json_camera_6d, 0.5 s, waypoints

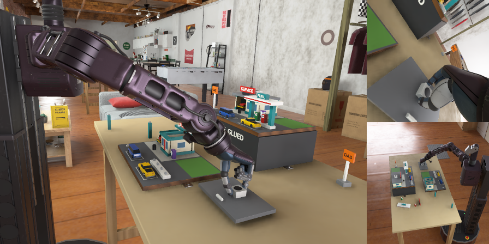R 130 160 628, 8 100 1, 91 -7 40, 15, tips 13 19 104, 12 56 105, 6 37 53, -9 36 47, -18 35 43. Base. Camera 1187, 3 -97 -25
{"arm": {"position": [0.130, 0.160, 0.628], "rotation": [-0.403, 0.026, 0.915, 0.912, -0.073, 0.404], "gripper": 0.015, "thumb": [0.013, 0.019, 0.104], "index": [0.012, 0.056, 0.105], "middle": [0.006, 0.037, 0.053], "ring": [-0.009, 0.036, 0.047], "little": [-0.018, 0.035, 0.043]}, "base": [0.000, 0.000, 0.000]}

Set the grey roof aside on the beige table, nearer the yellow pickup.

{"arm": {"position": [0.129, 0.170, 0.630], "rotation": [-0.403, 0.026, 0.915, 0.912, -0.073, 0.404], "gripper": 0.000, "thumb": [0.014, 0.038, 0.099], "index": [0.015, 0.039, 0.100], "middle": [0.006, 0.037, 0.053], "ring": [-0.009, 0.036, 0.047], "little": [-0.018, 0.035, 0.043]}, "base": [0.000, 0.000, 0.000]}
